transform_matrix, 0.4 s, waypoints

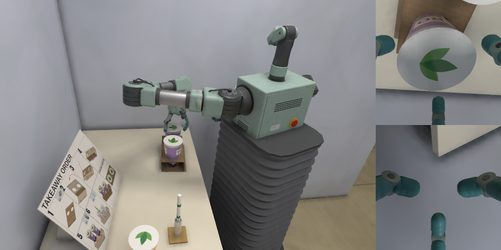R 415 42 945, 53 36 -76, 66 39 64, 45, tips 0 -30 132, 26 15 133, -27 15 133. L 356 301 963, 10 13 -99, -43 90 7, 104, tips 0 60 147, 52 -31 147, -53 -30 147. Base. Camera -680 797 1677, 74 -42 -52, -46 -89 5
right matrix: -0.534 0.656 0.534 0.415 0.845 0.394 0.362 0.042 0.027 0.644 -0.764 0.945; gripper: 0.045; thumb: 0.000 -0.030 0.132; index: 0.026 0.015 0.133; middle: -0.027 0.015 0.133
left matrix: -0.898 -0.429 0.097 0.356 -0.417 0.900 0.127 0.301 -0.142 0.073 -0.987 0.963; gripper: 0.104; thumb: 0.000 0.060 0.147; index: 0.052 -0.031 0.147; middle: -0.053 -0.030 0.147
base: 0.000 0.000 0.000

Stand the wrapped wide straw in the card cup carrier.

right matrix: -0.537 0.657 0.529 0.416 0.843 0.392 0.369 0.041 0.035 0.644 -0.764 0.945; index: 0.027 0.016 0.133; middle: -0.026 0.016 0.132
left matrix: -0.898 -0.429 0.095 0.355 -0.416 0.900 0.128 0.301 -0.141 0.075 -0.987 0.999; gripper: 0.105; thumb: 0.000 0.061 0.147; middle: -0.052 -0.030 0.147
base: 0.000 0.000 -0.001
